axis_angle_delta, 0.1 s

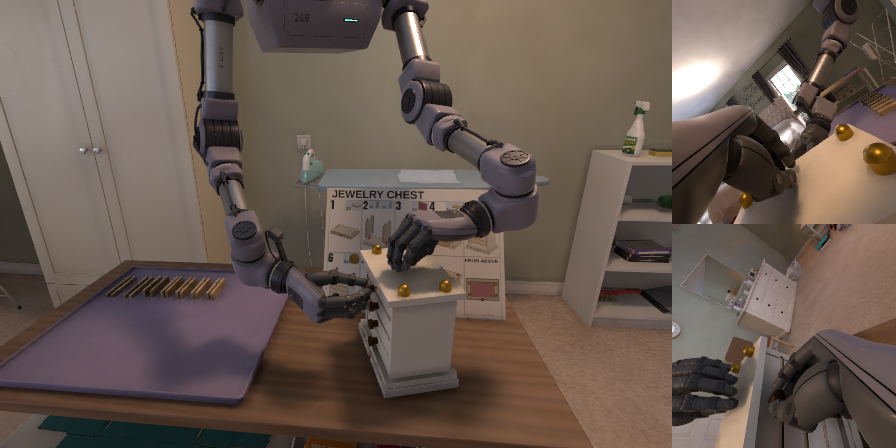R 434 -111 981, 29 96 -1, 90 -27 -34, 11, tips 15 32 124, 21 58 125, 5 57 125, -12 43 56, -28 40 51. L 453 -46 1029, -16 -56 -81, 23 78 -58, 1, tips 15 -40 123, 21 -56 126, 5 -56 125, -12 -56 122, -30 -58 110. Base. Camera 953 -409 1329, -85 40 -35, 44 90 -2

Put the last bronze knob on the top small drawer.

right position: 0.1 0.4 0.0; gripper: 0.0; thumb: 0.1 0.7 -0.2; index: 0.0 -0.6 -0.2; middle: 0.0 -0.2 -0.1; ring: 0.0 0.0 0.0; little: 0.0 0.0 0.0
left position: -0.2 0.1 -0.7; rotation: 0.83 -0.43 0.36 0.4; gripper: 3.1; thumb: -0.8 3.1 0.3; index: 0.0 0.1 -0.1; middle: 0.0 0.0 0.0; ring: 0.0 0.0 0.0; little: 0.0 0.0 0.0
base: 0.0 0.0 0.0
